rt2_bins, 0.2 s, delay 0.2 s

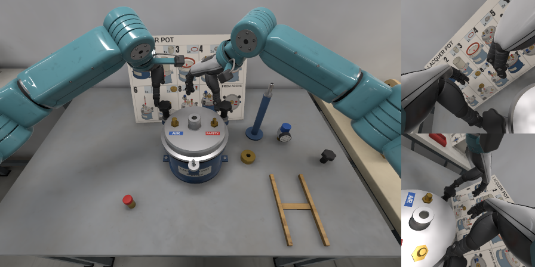R 593 -7 947, -1 0 -100, 64 77 0, 92, tips 23 -7 124, 21 99 126, 4 99 125. L 626 123 946, -1 0 -100, -100 -10 1, 92, tips 9 8 123, 22 -99 126, 4 -99 126. Base. Head 0 50. Camera 176 2 1281, 64 0 -77, 0 -100 0

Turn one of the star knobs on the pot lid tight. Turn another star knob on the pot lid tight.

0 126 115 128 128 128 128 30 127 126 128 128 128 128 128 128 128 118 120 128 128 128 128 30 127 132 127 128 128 128 128 128 128 128 128 128 128 128
